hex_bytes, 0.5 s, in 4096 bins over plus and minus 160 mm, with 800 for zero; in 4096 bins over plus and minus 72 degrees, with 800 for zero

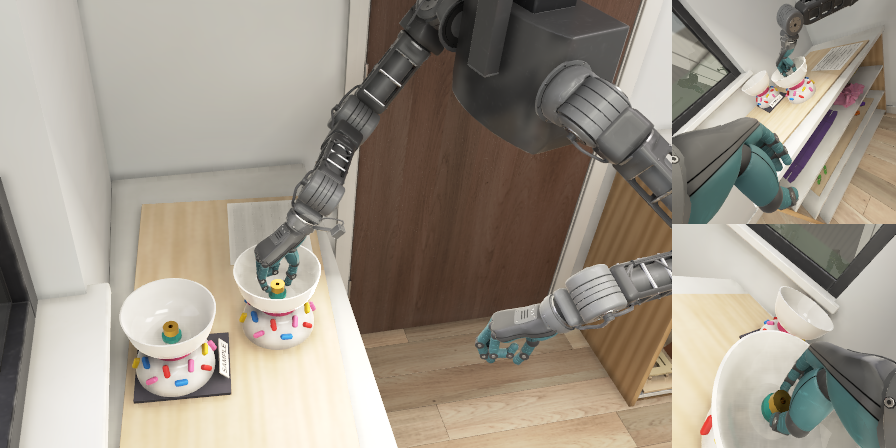R -77 1054 1094, 0 100 0, -89 0 -45, 18, tips 14 23 124, 16 67 125, 7 45 70, -10 41 62. L 340 971 846, 0 100 0, 97 0 -23, 30, tips 15 -25 124, 23 -69 126, 6 -69 125, -10 -40 66. Base. Camera 1183, 3 63 78, 100 -4 0

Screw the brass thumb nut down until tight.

800800800800800800FAA76C8AC7FD8A67537F7800800800800800800800800800800800800B03800800800800800800800800800800800800800800800
